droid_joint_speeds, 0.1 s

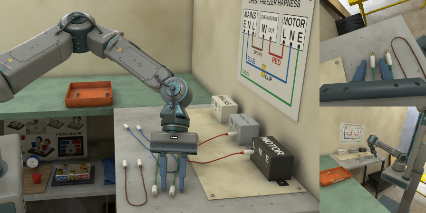R joints -37 67 -70 106 35 53 78, 495 -194 17, -27 -49 -83, -87 50 -1, 30. Torso joints 498. Camera 206 -810 444, 36 87 -33, 92 -39 0

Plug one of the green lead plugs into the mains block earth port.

[0.01, 0.01, 0.00, -0.01, 0.00, 0.00, 0.00, 1.00, 0.000]
